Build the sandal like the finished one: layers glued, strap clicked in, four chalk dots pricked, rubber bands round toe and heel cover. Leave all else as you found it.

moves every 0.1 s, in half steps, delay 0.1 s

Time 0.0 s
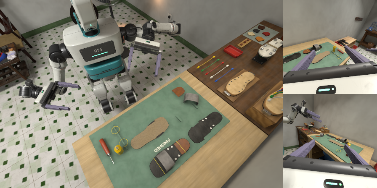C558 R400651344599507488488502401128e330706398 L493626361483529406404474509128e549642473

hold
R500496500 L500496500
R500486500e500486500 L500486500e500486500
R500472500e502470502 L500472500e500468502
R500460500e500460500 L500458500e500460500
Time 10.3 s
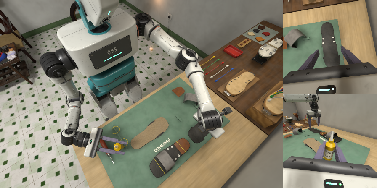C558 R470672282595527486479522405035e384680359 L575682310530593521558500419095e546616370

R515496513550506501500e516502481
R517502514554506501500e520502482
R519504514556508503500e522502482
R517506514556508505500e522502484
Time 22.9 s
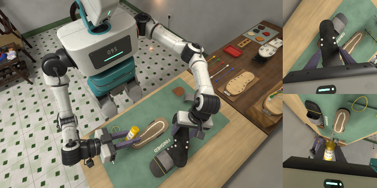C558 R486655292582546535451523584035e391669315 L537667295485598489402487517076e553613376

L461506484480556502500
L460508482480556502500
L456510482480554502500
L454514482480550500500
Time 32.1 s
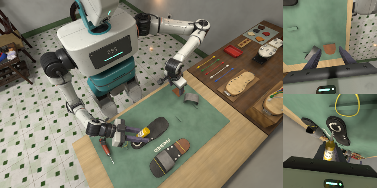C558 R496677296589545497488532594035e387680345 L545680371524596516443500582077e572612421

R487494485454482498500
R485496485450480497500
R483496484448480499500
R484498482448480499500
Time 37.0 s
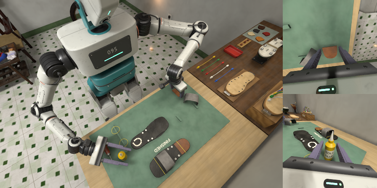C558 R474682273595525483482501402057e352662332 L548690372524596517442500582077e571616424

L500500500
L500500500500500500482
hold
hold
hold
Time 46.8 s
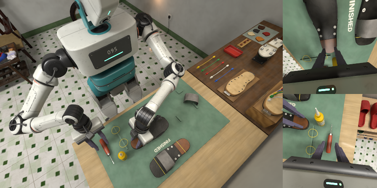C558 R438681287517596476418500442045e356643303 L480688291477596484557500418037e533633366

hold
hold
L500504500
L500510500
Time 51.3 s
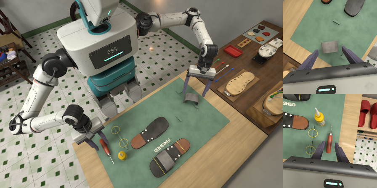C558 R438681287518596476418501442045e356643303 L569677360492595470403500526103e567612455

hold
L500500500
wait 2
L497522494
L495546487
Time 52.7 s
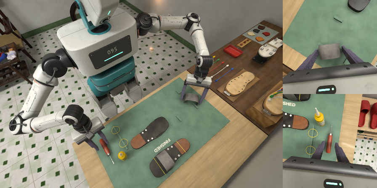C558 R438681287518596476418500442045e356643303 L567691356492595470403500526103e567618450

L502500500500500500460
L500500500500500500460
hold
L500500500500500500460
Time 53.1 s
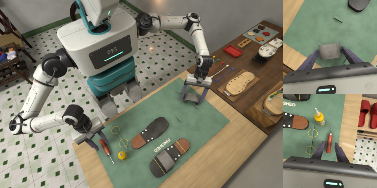C558 R438681287517596476418500442045e356643303 L568691356492595470403500526102e567618450

L500500500500500500460
L500500500500500500490
L500500500500500500490
L500500500500500500490
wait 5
L498476498
L491454493500502500500
L466460477500510498500
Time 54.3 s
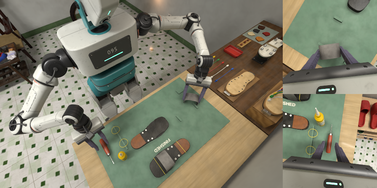C558 R438681287517596476418500442045e356643303 L567690356492595470403500526083e567617450

L442480460500520498500
L425490445498526496500e511516443
L415496440496528496500e510516433
L411498439496530496500
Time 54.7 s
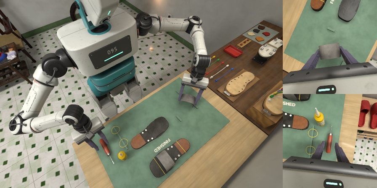C558 R438681287517596476418500442045e356643303 L556683348490595471408502538083e569619442

L411498439496530496500
L412498437496530496500
L411498439496528496500
L413498440496528496500
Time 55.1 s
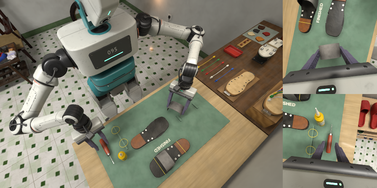C558 R438681287517596476418500442045e356643303 L536682334487595471419507558083e570624425

L413498440494528495500
L413498440494528497500
L419498442494528497500
L434498454496522498500
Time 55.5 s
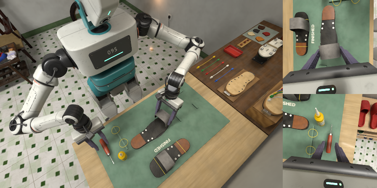C558 R438681287517596476418500442045e356643303 L517682321484594471433511574083e565628405

L453498467496516498500
L475498484
hold
L500500500500500500500
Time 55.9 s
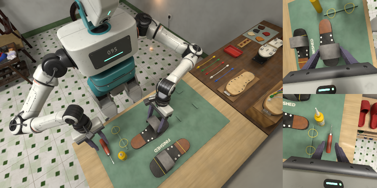C558 R438681287517596476418500442045e356643303 L506682314482594471444514581083e561629394

hold
hold
hold
L504508498
L507516495
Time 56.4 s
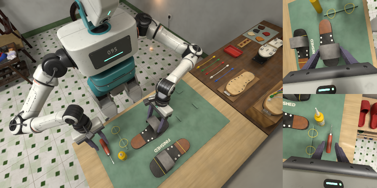C558 R438681287517596476418500442045e356643303 L506682314482594471444514581083e560629394

L505520494
L502518496
L504518496
L505516494
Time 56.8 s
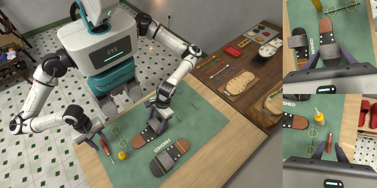C558 R438681287517596476418500442045e356643303 L507685312482594472444514581083e560630394

L507510491
L507506491
L505504492506500505500
L502504496511500509500
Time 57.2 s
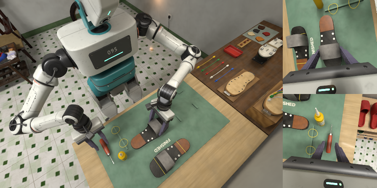C558 R438681287517596476418500442045e356643303 L509688311482594472444514581083e560631394

L502504496513500509500
L500506498511500507500
L500516498
L500528500502500502500
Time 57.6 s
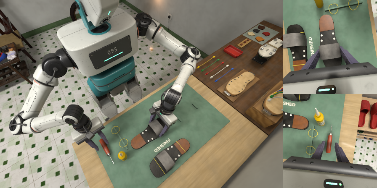C558 R438681287517596476418500442045e356643303 L509689310476595480443502582083e558631391

L500536502
L500546502504498500500
L502548502
hold
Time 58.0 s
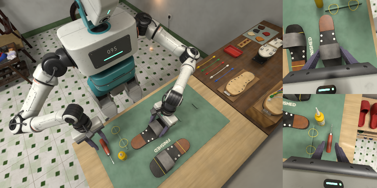C558 R438681287518595476418500442045e356643303 L509690310474595481443501582083e557632391

hold
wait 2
L500534502
L500522502
L500508502
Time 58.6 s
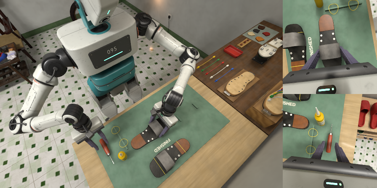C558 R438681287518595476418500442045e356643303 L509690310474595482443500582083e557632390

L500496502
L500484502
L500476500500500498500
L498482500
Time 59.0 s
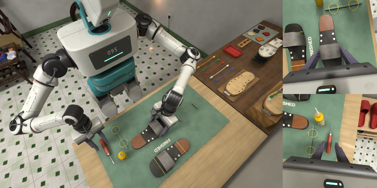C558 R438681287517596476418500442045e356643303 L509689310475595482443500582083e558631390

L500494500
hold
hold
hold
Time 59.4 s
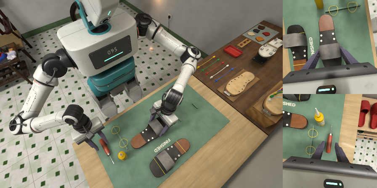C558 R438681287517596476418500442045e356643303 L509687310475595482443500582083e558630390

L500506500
L500514500
L500518500500500502500
L498516500
hold
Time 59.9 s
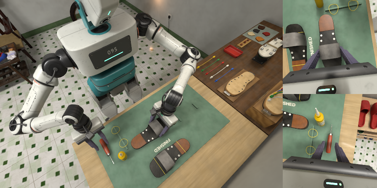C558 R438681287517596476418500442045e356643303 L509689310475595482443500582083e557631390

hold
hold
hold
L500500500502500498517
hold
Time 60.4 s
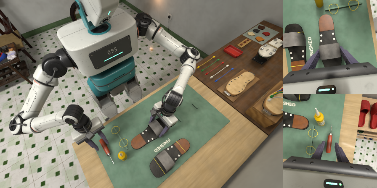C558 R438681287517596476418500442045e356643303 L509690310474595482443500582083e557632391

hold
hold
hold
hold
R504522498
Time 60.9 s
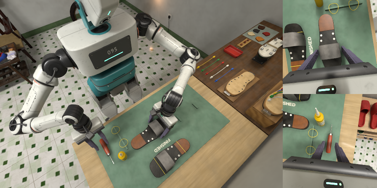C558 R438681287517596476418500442045e356643303 L509690310475595483443500582100e557631390

R507540495
R507542495
R505536494
R505530494
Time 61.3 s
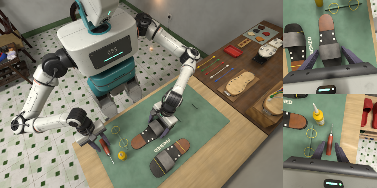C558 R439687286517596476418501442045e356645305 L509690310475595483443500582100e557631390

R503522494500502502500
R502512498
R502504500500500500500
hold
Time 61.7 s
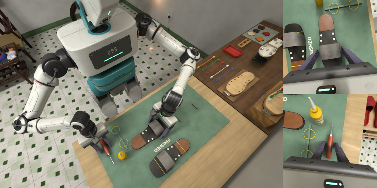C558 R440693285516596476418500443045e356647306 L509690310475595483443500582100e557631390

R500500500500500500460
R500500500500500500460
R500500500500500500460
hold
R500500500500500500460
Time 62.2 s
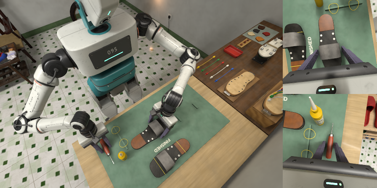C558 R440693285517596476418500443030e356646306 L509690310475595483443500582100e557631390

hold
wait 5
R500476500 L506478505
R502450500500504496500 L513456509
R510436503505512490500 L521446514
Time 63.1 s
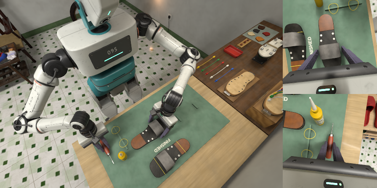C558 R440691285517596476418500443023e356646305 L509688310475595483443500582100e558631390

R518430506510520483500e508482481 L526450519
R525418508512530475500e502470476 L540458528
R529412511517538469500e496460476 L553468539
R533418513521540468500e500472482 L566476548
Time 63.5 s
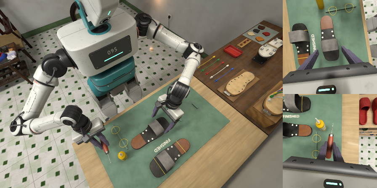C558 R443677286524595478413511453023e358642301 L514679314475595482443500582100e562625395

R535428513523538468500 L575484555
R537442514525538468500 L575488555
R537454514527538468500 L571488553
R537466514529536469500 L558490542
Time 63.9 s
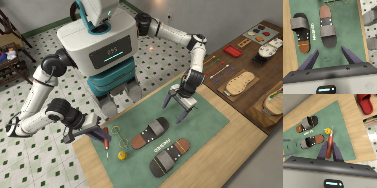C558 R451659289542589484410541488023e359639299 L531673326475595482443500582100e568623409

R539472514529536471500 L541492530
R541478516531534471500 L521496514
R539482516533532471500 L506500505500500500500
R539488514535532471500
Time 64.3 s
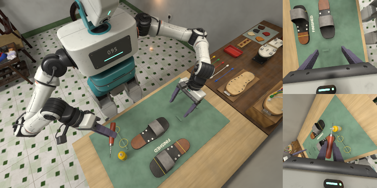C558 R458653292556582489420558519023e361645301 L540671333475595482443500582100e570621418

R539492514537532473500
R541494516537530473500
R541494516539528474500
R541498516541526474500
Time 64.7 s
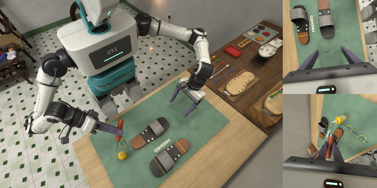C558 R467650295571570494442562553023e364654307 L540672333474595482443500582100e570621418

R541502516540524476500
R541504516542524476500e531556559
R541508516544522476500e539560572
R541514516544520476500e537554576
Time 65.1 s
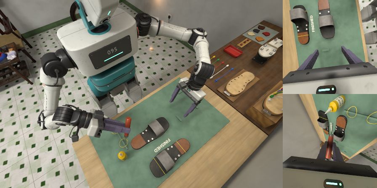C558 R476650299582557499467551580023e369665318 L540672333475595482443500582100e570621418

R542520518546518478500
R542530518546516478500
R540538518542514480500
R533538515534510485500
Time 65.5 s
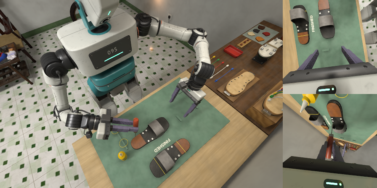C558 R486654302591541503487523596023e377676335 L540672333475595482443500582100e570621418

R525532510525506488500
R514520505
R504506502504500498500
hold
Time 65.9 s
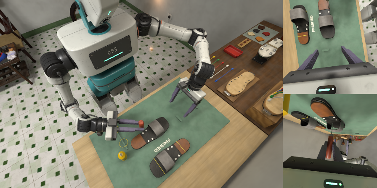C558 R492662305596529505495501600023e379679346 L540672333474595482443500582100e570621418

hold
hold
hold
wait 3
R500500502500490504500
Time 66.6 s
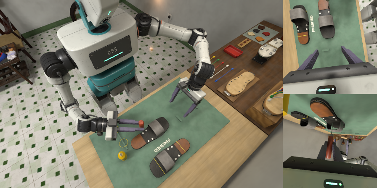C558 R492662305596529505495500600023e380679346 L540672333474595482443500582100e570621418

R500502502497478508500
R500502500497464510500
R498502502499456510500
R496500502499454506500
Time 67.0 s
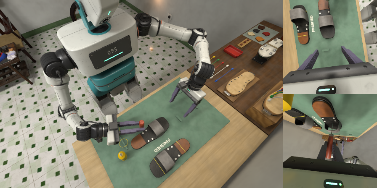C558 R492662305592534520479501598023e381677335 L540672333475595482443500582100e570621418

R496498502502458500500
R498498502502466498500
R498498500502476498500
R498498500500488498500
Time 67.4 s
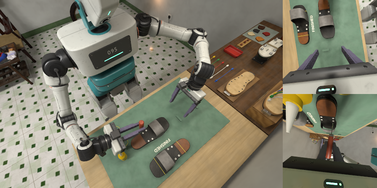C558 R492661306580534549448499585023e387671319 L540672333475595482443500582100e570621418

hold
hold
hold
hold
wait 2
